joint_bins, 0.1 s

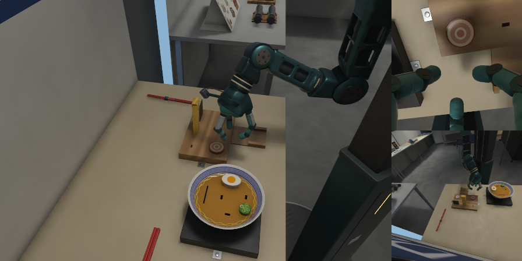R joints -61 -9 125 26 -84 145, 174 276 127, -1 1 -100, 20 -98 -1, 45, tips 0 -31 153, 26 15 152, -26 15 152. Torso joints 829. Base. Camera -349 635 729, 66 -30 -69, -43 -90 -2

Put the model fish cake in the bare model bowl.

141 127 125 128 131 127 78 128 128 128 128 128 128 128 128 128 128 128 128 128
